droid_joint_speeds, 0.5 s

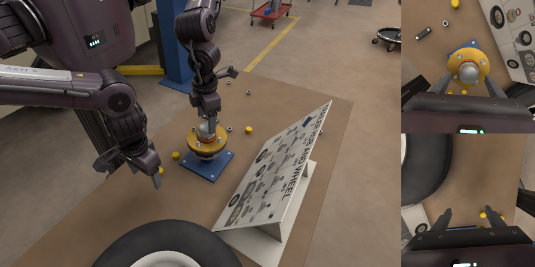R joints 108 46 -124 115 -65 2 67, 421 -203 139, 1 1 -100, -100 3 -1, 79. L joints 110 14 -116 95 -67 16 45, 474 31 194, 1 0 -100, 82 -58 1, 80. Torso joints 783. Base. Camera 763 -406 664, -41 57 -71, 83 55 -4

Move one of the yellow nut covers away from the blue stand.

[-0.37, -0.48, 0.01, 0.04, 0.18, -0.35, 0.49, 0.56, 0.15, 0.55, -0.15, 0.38, 0.01, -0.07, -0.22, 0.27, 0.000, 0.000, 0.000, 0.000]
